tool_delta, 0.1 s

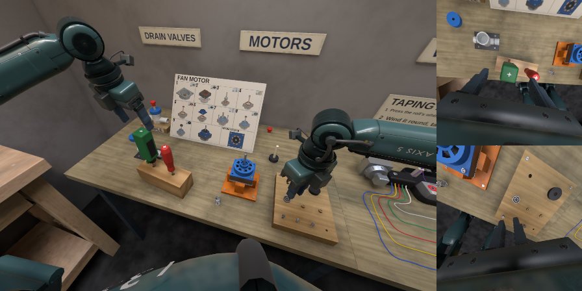R 209 385 249, 0 100 0, 93 0 38, 18. L -234 254 394, 9 98 19, 90 0 -44, 85. Base. Head 10 41. Camera 515, 0 66 75, 100 0 0

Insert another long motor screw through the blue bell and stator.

R458524521500499500500 L500500500500500500500 B500500500
